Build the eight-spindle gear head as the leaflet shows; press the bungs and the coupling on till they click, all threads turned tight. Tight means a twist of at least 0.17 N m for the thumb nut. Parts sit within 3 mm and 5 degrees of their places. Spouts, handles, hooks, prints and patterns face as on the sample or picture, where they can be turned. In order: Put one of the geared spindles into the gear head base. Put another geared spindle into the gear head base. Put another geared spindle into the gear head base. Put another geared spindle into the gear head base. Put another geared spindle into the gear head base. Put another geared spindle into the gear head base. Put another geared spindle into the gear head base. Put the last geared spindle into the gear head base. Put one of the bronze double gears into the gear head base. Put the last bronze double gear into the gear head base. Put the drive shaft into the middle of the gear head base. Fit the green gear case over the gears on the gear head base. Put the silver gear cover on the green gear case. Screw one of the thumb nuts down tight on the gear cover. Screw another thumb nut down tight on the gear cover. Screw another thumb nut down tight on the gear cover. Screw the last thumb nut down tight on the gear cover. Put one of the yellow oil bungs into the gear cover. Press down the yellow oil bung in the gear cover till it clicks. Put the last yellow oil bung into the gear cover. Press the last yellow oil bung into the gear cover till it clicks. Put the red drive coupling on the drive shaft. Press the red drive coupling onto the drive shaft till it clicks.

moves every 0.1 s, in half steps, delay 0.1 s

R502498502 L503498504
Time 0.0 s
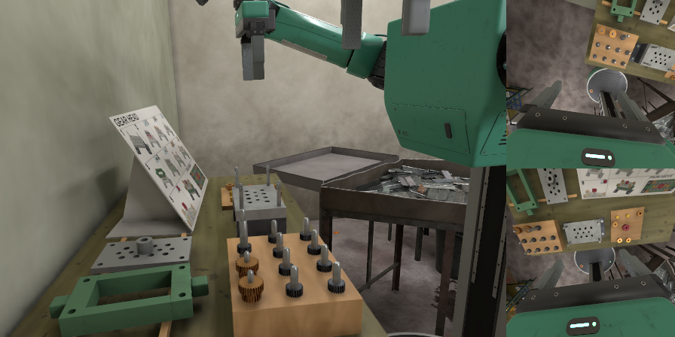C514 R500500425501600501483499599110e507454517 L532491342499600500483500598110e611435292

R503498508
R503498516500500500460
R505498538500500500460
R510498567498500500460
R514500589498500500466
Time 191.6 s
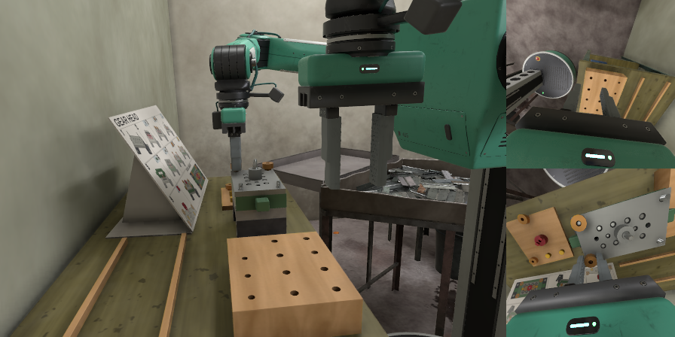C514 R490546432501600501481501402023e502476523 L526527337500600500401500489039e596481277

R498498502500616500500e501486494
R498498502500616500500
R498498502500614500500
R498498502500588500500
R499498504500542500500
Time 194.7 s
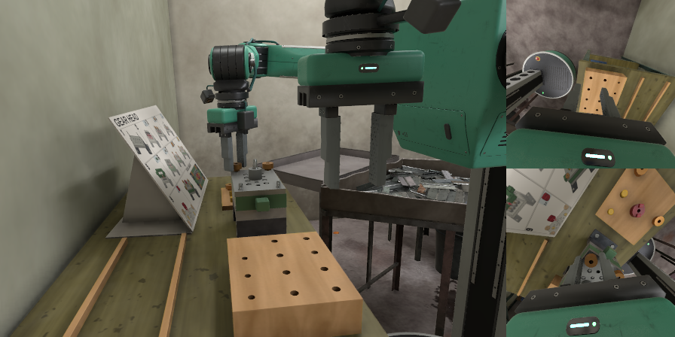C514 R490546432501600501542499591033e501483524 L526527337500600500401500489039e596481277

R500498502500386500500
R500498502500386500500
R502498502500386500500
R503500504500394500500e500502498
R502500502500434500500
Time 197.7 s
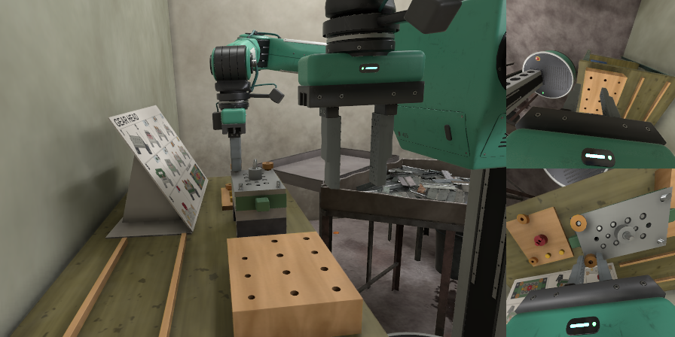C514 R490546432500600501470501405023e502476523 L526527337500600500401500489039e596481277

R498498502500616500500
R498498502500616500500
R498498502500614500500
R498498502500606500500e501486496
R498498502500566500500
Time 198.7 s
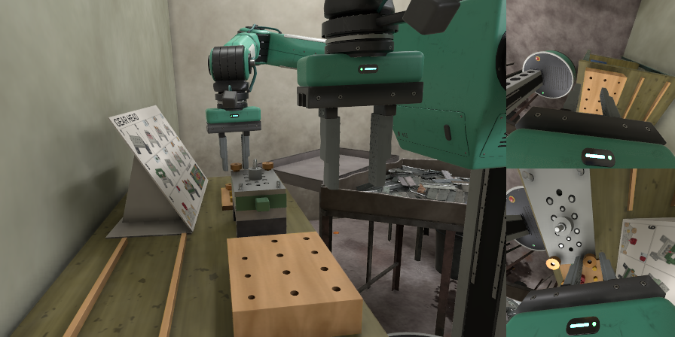C514 R490546432501600501402501480033e502473522 L526527337500600500401500489039e596481277

hold
hold
R500498502500450500500
R500498502500402500500
R502500502500388500500
R502500502498386500500e498512500
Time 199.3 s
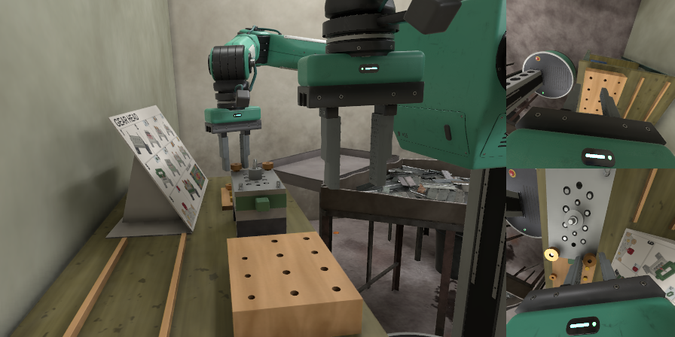C514 R490546432501600501429501430033e502475523 L526527337500600500401500489039e596481277

R503498504498386500500
R503498504500386500500
R500498502500384500500
R500498502500386500500e498510498
R502500502500386500500
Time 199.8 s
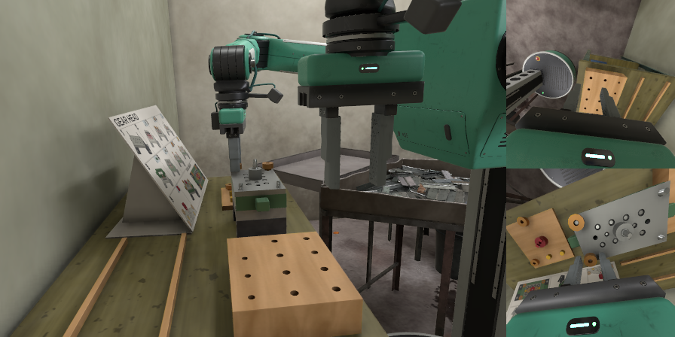C514 R490546432501600501519501402033e502478523 L526527337500600500401500489039e596481277

R502498502500386500500
R502498502498386500500
R501500504498386500500e500506500
R501500504500384500500
R502496502500386500500
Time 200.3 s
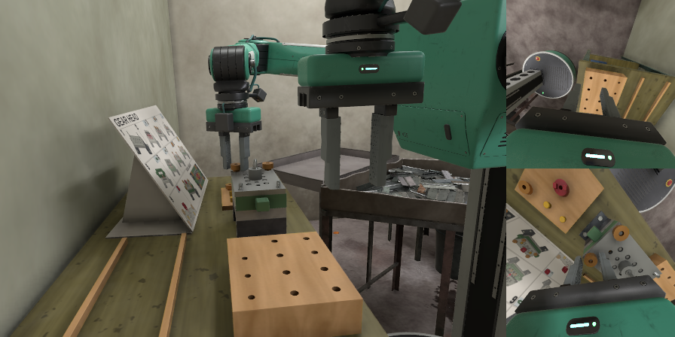C514 R490546432501600501596499472033e502480524 L526527337500600500401500489039e596481277

R502498502500386500500
R502498502500384500500
R502500502500386500500e498508502
R502500502498386500500
R500498502500386500500
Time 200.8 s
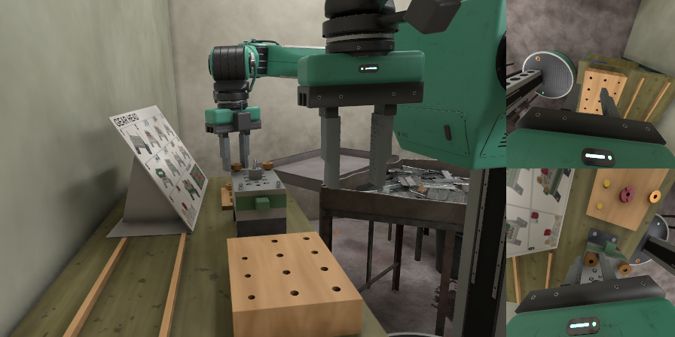C514 R490546432501600501569499572033e501483524 L526527337500600500401500489039e596481277

R500498502500386500500e499502496
R502498502500386500500
R503498504500386500500
R503498504500386500500
R500500502500394500500
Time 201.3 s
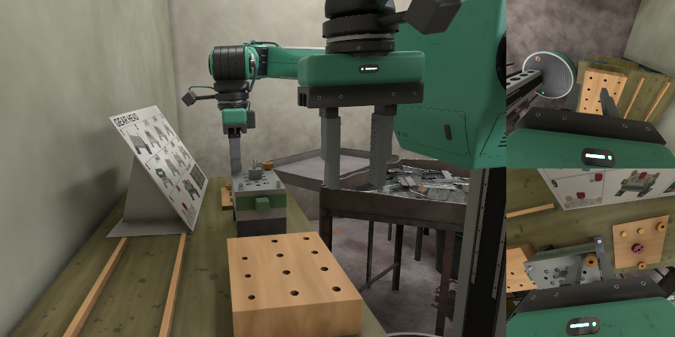C514 R490546432501600501468499595033e501485524 L526527337500600501401500489039e596481277

R500498502500434500500
R502498502500476500467
hold
hold
hold
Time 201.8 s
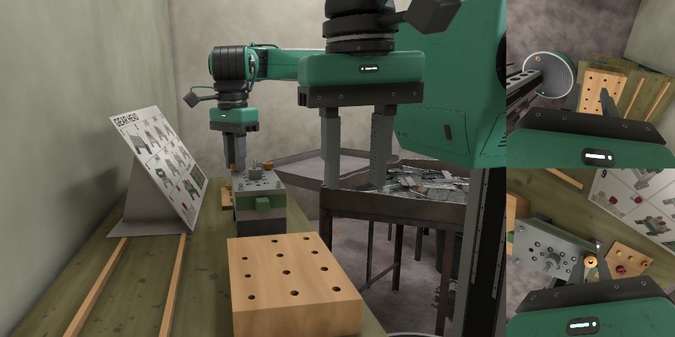C514 R490546432501600501433500574023e501486524 L526527337500600501401500489039e596481277

R501498504500508500500
R501498504500548500500e500494500
R501498504500592500500
R502498502500612500500
R502498502500616500500e500496498
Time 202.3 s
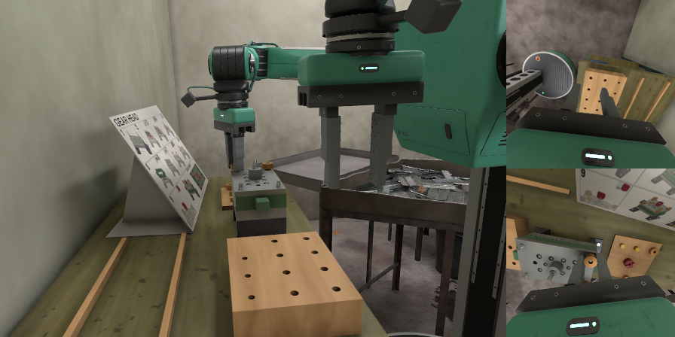C514 R490546432501600501474500597023e501485524 L526527337500600500401500489039e596481277

R502498502500614500500
R502498502500614500500e500494498
R502498502500614500500
R502498500500616500500e501488494
R502498500500614500500
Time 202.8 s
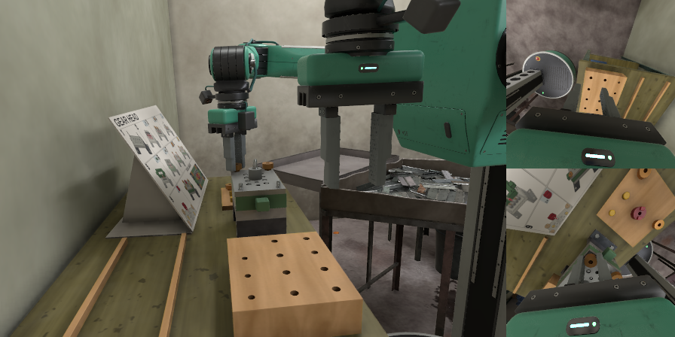C514 R490546433501600501574499567023e501482524 L526527337500600500401500489039e596481277

R502498500500614500500
R500498500500614500500
R500498500500614500500
R500498500500616500500
R500498500500616500500e499490496
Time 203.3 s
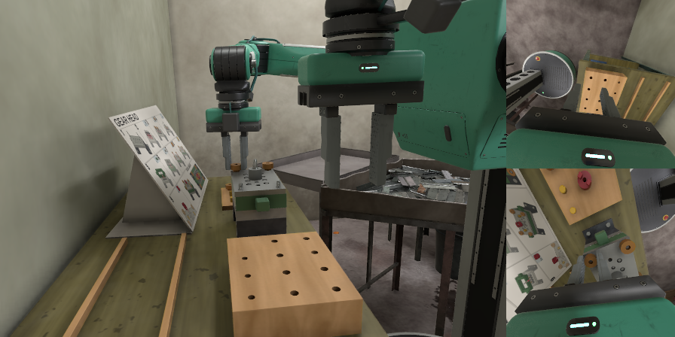C514 R490546433500600501590500456023e502481524 L526527337500600500401500489039e596482277

R498498498500614500500
R498498500500614500500
R498498500500616500500e501486494
R498500500500616500500
R498498500500614500500
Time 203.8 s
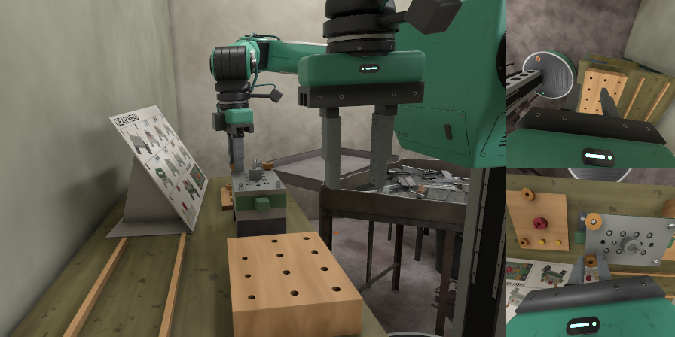C514 R490546432501600501502501400023e502477523 L527527337500600500401500489039e596481277

R498498500500614500500
R498498502500616500500
R498498502500616500500e501486494
R498498502500614500500
R498498502500606500500
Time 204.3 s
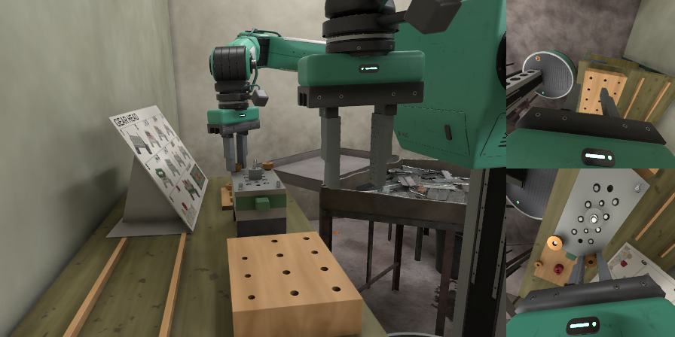C514 R490547432501600501412501452023e502474523 L526527337500600500401500489039e596481277

R498498502500566500500
R499498504500524500510
hold
hold
hold
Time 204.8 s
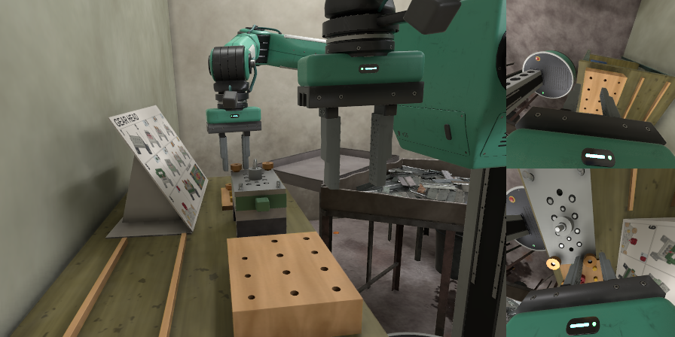C514 R490547432501600501402501480033e502473523 L526527337500600500401500489039e596481277

hold
hold
R502500502500452500500
R502500502500402500500
R500498502498386500500e498512500
R500498502498386500500
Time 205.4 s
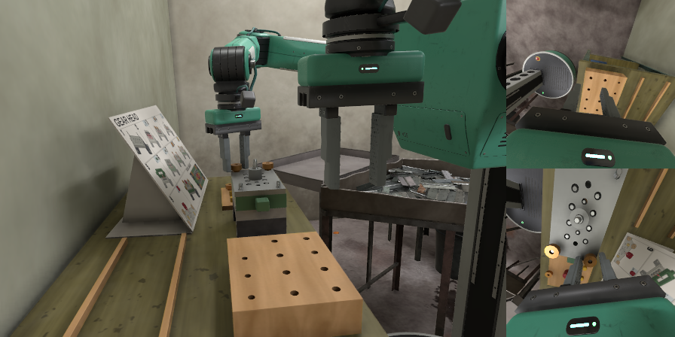C514 R490547432501600501429501430033e502475523 L526527337500600500401500489039e596481277

R502498502500386500500
R502498502500384500500
R500498502500386500500e498510500
R501500504498386500500
R503498504498386500500
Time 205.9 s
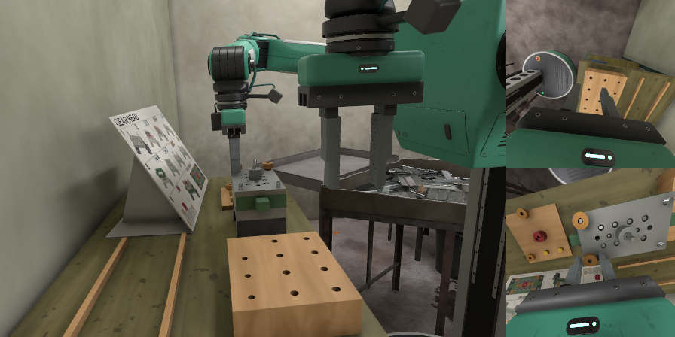C514 R490547432501600501529500404033e502478523 L526527337500600500401500489039e596481277

R503498504500386500500
R502498502500386502500e499504494
R502500500498384500500
R502498502500384500500
R501498504500386500500
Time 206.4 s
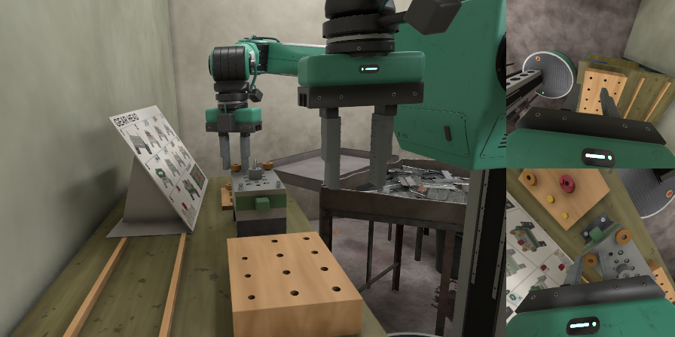C514 R490547432501600501600499493033e501481524 L526527337500600501401500489039e596482277

R500498502500386500500e498508502
R500500502500386500500
R502500502500386500500
R502500502500386500500
R502496502500384500500e500502498
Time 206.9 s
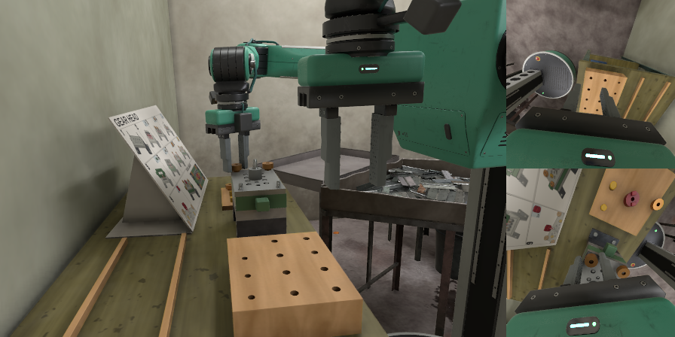C514 R490547432501600501552499585033e501484524 L526527337500600500401500489039e596481277

R503498504500386500500
R502498502500386500500
R500498502500386500500
R500498502500386500500e500502498
R503498504500394500500
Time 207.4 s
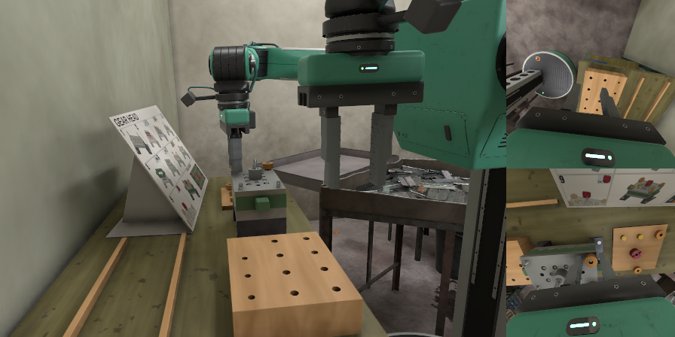C514 R490547432500600501449500586033e501485524 L526527337500600501401500489039e596482277

R502498502500434500500
R502498502500476500467
hold
hold
hold
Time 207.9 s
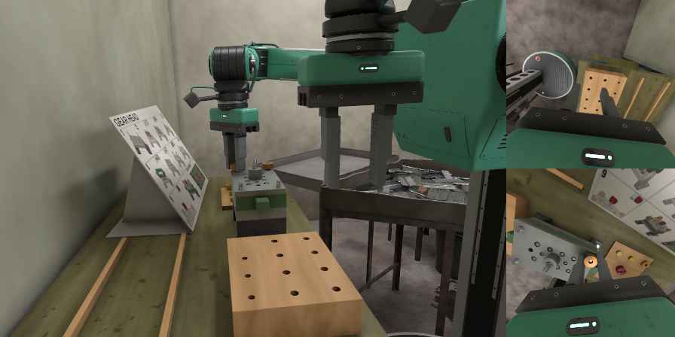C514 R490546432501600501433500574023e501485524 L526527337500600500401500489039e596482277

R500500502500508500500
R500500502500546500500
R500500502500588500500
R500500502500606500500
R500500502500608500500e499490496
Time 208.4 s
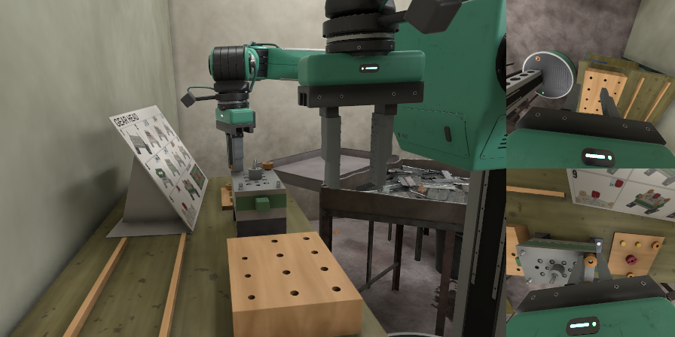C514 R490547432501600501492499600023e501485524 L526527337500600500401500489039e596482277

R502500502500610500500
R502500502500610500500
R502500502500608500500
R502500502500608500500
R502500500500610500500e500494498
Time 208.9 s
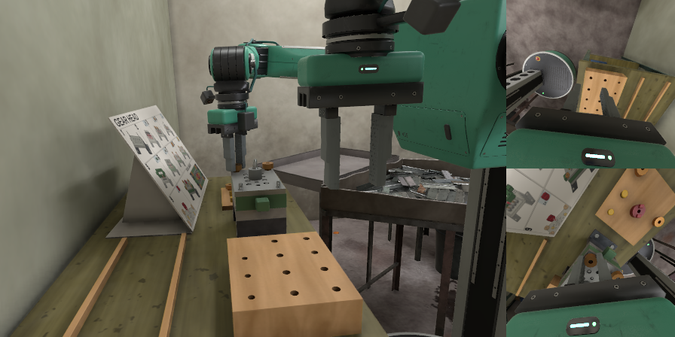C514 R490547433501600501582499557023e501483524 L526527337500600500401500489039e596481277

R500500500500610500500
R500500500500608500500
R500500500500608500500e500494498
R500500500500610500500
R500500500500610500500
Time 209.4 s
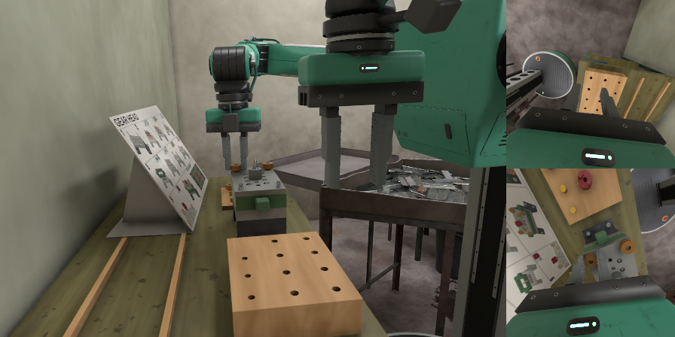C514 R490547433501600501591500458023e501481524 L526527337500600500401500489039e596481277

R500500500500610500500e501488492
R498500500500610500500
R498500500500610500500
R498500500500608500500
R498500500500608500500
